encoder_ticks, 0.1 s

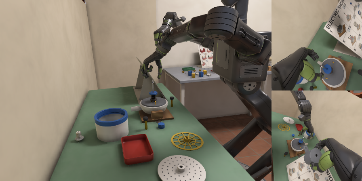R joints 113 62 -78 117 107 -66 11, 413 -151 356, 11 15 -98, 63 76 19, 48, tips 15 15 124, 24 78 125, 6 79 125, -10 42 56, -22 42 51. L joints 119 36 -110 111 81 -55 55, 489 67 222, 1 0 -100, -90 44 -1, 54, tips 15 -12 124, 24 -81 125, 7 -82 126, -10 -41 66, -21 -39 60. Torso joints 398. Base. Camera 535 1030 457, 5 -95 -31, -100 -3 -7
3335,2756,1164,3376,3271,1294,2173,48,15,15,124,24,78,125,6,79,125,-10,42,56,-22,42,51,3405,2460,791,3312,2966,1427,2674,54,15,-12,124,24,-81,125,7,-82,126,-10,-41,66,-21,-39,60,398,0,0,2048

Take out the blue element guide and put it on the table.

3335,2755,1164,3375,3271,1294,2173,34,17,37,120,23,67,123,6,67,122,-10,42,56,-22,42,51,3387,2460,784,3318,2937,1437,2690,54,15,-12,124,24,-81,125,7,-82,126,-10,-41,66,-21,-39,60,398,0,0,2048
